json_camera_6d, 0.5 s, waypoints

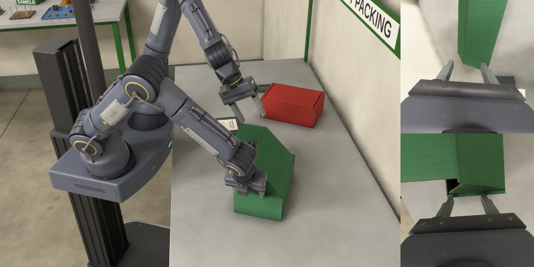R 147 174 1282, 20 49 85, 94 14 -31, 66. L 165 -57 1367, 49 80 35, -81 26 53, 65. Base. Camera 986, -6 -83 -56
{"right": {"position": [0.147, 0.174, 1.282], "rotation": [0.271, -0.861, 0.431, 0.941, 0.143, -0.306], "gripper": 0.066}, "left": {"position": [0.165, -0.057, 1.367], "rotation": [-0.332, 0.547, -0.769, -0.806, 0.260, 0.533], "gripper": 0.065}, "base": [0.000, 0.000, 0.000]}

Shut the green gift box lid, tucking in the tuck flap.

{"right": {"position": [0.149, 0.187, 1.294], "rotation": [0.272, -0.861, 0.430, 0.941, 0.144, -0.308], "gripper": 0.066}, "left": {"position": [0.138, 0.003, 1.310], "rotation": [-0.334, 0.545, -0.769, -0.805, 0.260, 0.533], "gripper": 0.065}, "base": [0.000, 0.000, 0.000]}
